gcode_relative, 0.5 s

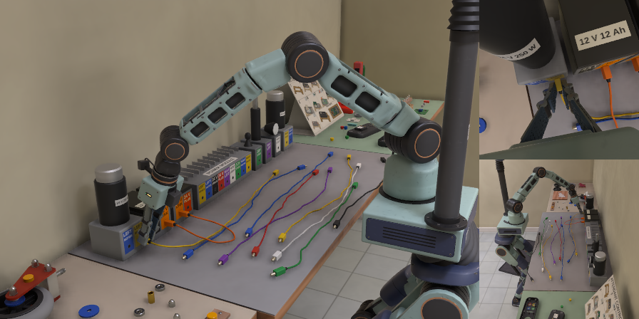R 597 358 51, 39 1 -92, 2 -100 0, 15. Base. Camera -226 1261 661, 48 -81 -33, -86 -50 -3

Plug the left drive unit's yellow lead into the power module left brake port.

G91 G1 X-7.7 Y-7.7 Z26.4 A0.2 B0.7 C-4.8 S25.5
M100 (base) -0.3 -0.1 0.0
